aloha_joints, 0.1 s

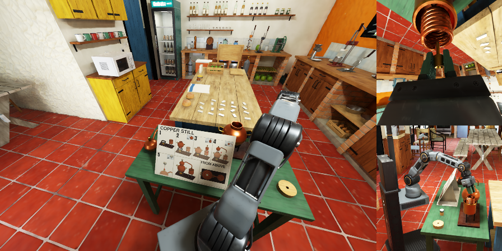R joints 63 33 68 -4 55 10, 328 -552 1052, 13 -39 -91, 95 32 0, 19. Torso joints 443. Base. Camera 18 131 1483, 71 -32 -63, -41 -91 0
[1.101, 0.570, 1.190, -0.070, 0.958, 0.172, 0.21, 0.443, 0.000, 0.000, 0.000]

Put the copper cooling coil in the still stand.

[1.102, 0.582, 1.258, -0.074, 0.881, 0.178, 0.00, 0.443, 0.000, 0.000, 0.000]
